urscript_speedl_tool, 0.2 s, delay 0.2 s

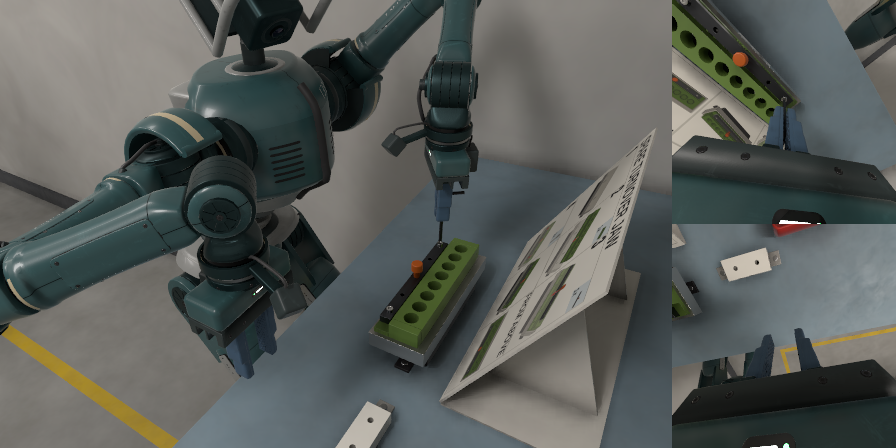R -120 433 395, 0 100 0, -55 0 -84, 30. L 144 439 687, 0 100 2, -1 -2 100, 5. Base. Camera 586, -4 55 83, 100 6 0

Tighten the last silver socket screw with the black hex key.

speedl(in_tool([0.000, 0.000, 0.000, 0.00, 0.00, 0.00]), a=5) # right
rq_move(185) # right
speedl(in_tool([0.001, 0.000, 0.040, 0.00, 0.00, 0.16]), a=5) # left
rq_move(255) # left
set_base([0.000, 0.000, 0.00])
